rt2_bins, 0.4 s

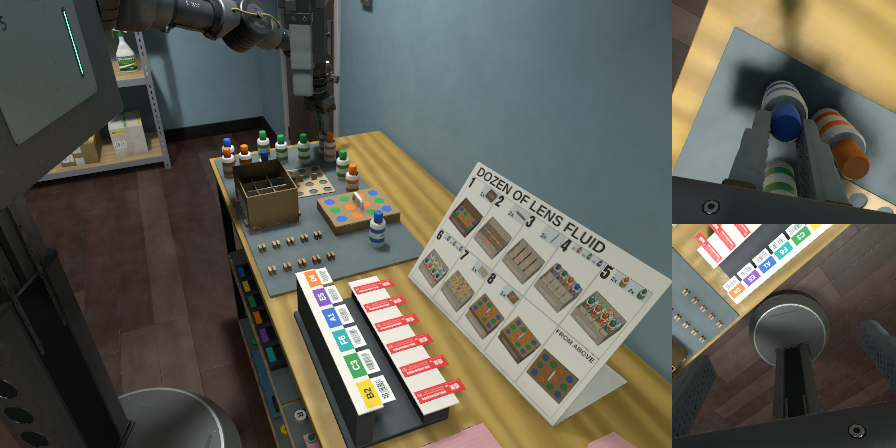R 521 -82 562, 0 0 -100, 0 -100 0, 110. L 431 801 100, 12 11 -99, 66 -75 0, 21. Base. Camera 599 -632 730, -7 81 -58, 100 9 1

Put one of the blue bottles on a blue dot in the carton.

0 128 128 128 128 128 128 0 127 126 168 127 128 127 255 128 128 128
